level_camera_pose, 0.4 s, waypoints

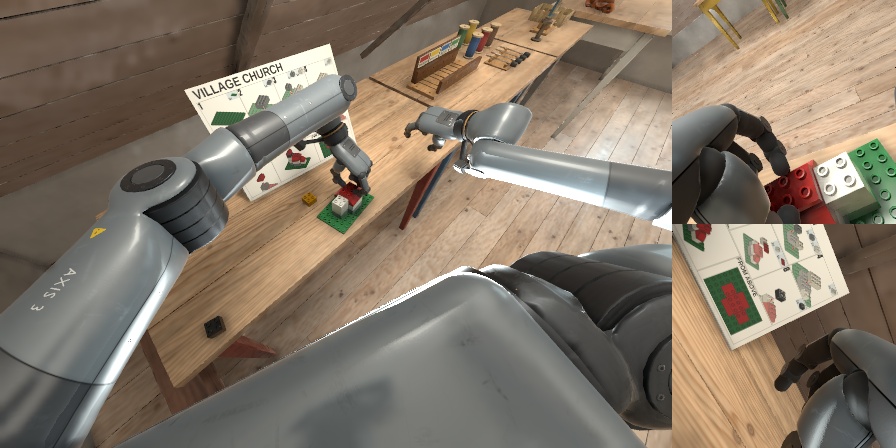R 239 404 542, 4 84 53, -78 -31 55, 36, tips 17 10 123, 27 82 125, 6 43 75, -13 41 66. L 39 461 406, -3 100 -2, -88 -1 48, 14, tips 18 -24 108, 26 -66 109, 6 -45 63, -14 -43 57. Camera 533, 0 84 54, 100 0 0
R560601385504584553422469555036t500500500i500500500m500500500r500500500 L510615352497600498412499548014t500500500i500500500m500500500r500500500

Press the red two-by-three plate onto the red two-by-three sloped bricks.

R560601386t499500500r500500499 L510619352498600498412499548000t502485494i499516492
